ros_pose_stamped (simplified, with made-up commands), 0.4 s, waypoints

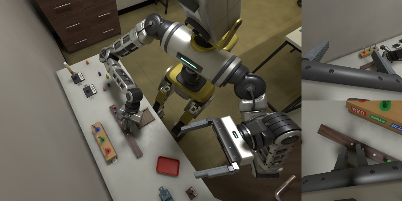R 414 -70 877, 49 20 -85, 38 -93 0, 22. L 383 189 1244, 77 -56 -31, -64 -71 -30, 110. Base. Camera 499 133 1634, -34 -27 -90, -67 74 3
right_pose: {position: {x: 0.4142, y: -0.0696, z: 0.8774}, orientation: {x: -0.943, y: -0.186, z: -0.269, w: 0.052}}
right_gripper: {position: 0.0220}
left_pose: {position: {x: 0.3832, y: 0.1889, z: 1.2442}, orientation: {x: 0.720, y: -0.369, z: 0.580, w: 0.089}}
left_gripper: {position: 0.1100}
base: {forward: 0.0000, left: 0.0000, turn_left: 0.000}

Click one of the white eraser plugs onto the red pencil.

right_pose: {position: {x: 0.4365, y: -0.0611, z: 0.8390}, orientation: {x: -0.944, y: -0.188, z: -0.266, w: 0.054}}
left_pose: {position: {x: 0.3832, y: 0.1888, z: 1.2441}, orientation: {x: 0.720, y: -0.369, z: 0.580, w: 0.089}}
